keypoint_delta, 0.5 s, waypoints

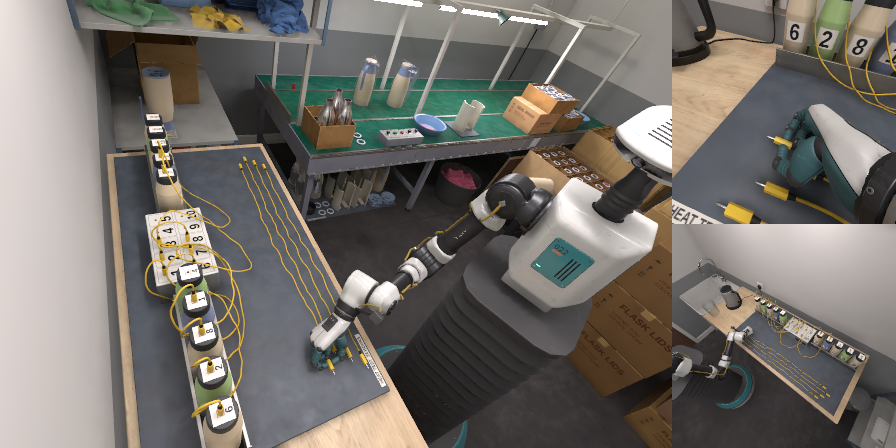R 167 862 370, 21 87 -44, -89 -1 -45, 0, tips 20 36 104, 20 57 105, 7 44 72, -10 40 64, -21 39 57. Base. Camera 870, 15 68 71, 98 -21 0

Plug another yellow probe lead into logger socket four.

R501509501503501501503501501t500511496i501490496m500500495r500500495l500501496 B500500500
